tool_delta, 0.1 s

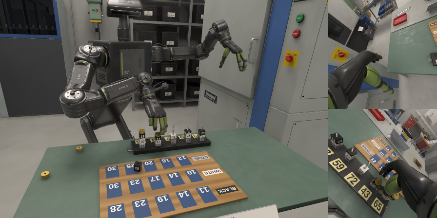R -11 385 787, 1 100 -1, 53 -1 -85, 35, tips 14 21 124, 24 71 126, 6 71 125, -10 41 62, -22 40 56. L 354 144 1061, 0 100 0, -71 0 70, 96, tips 15 12 123, 21 -106 124, 4 -106 125, -13 -107 122, -28 -104 102. Base. Camera 480, 1 34 94, 100 -3 0

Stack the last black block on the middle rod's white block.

R500500490500500500499t500500500i500500500m500500500r500500502l500500502 L500500500500500500500 B500500500
